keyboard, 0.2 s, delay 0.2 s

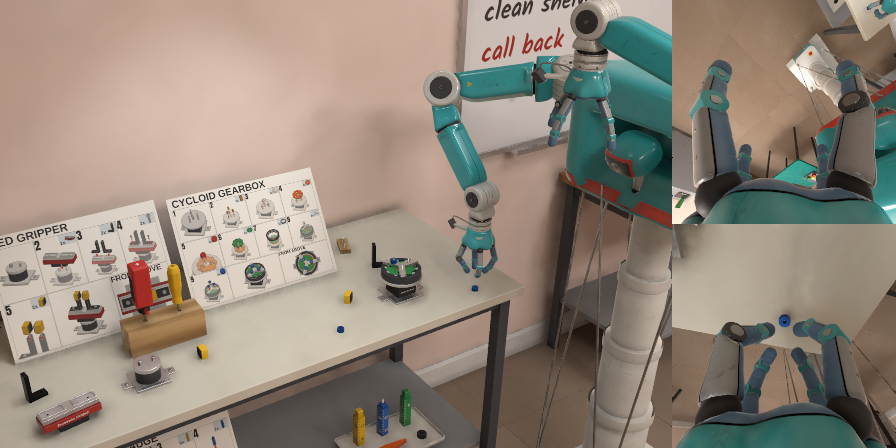R 358 1085 1859, 0 100 0, 100 0 -1, 30, tips 0 -22 123, 22 0 123, 0 21 123, -21 0 123. L 453 543 1433, 0 100 0, -53 0 85, 126, tips 0 73 123, 73 0 123, 0 -73 123, -73 0 123. Base. Camera 1151, -1 45 89, 100 1 0

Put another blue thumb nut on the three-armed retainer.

R> f6 w1 q3 x1
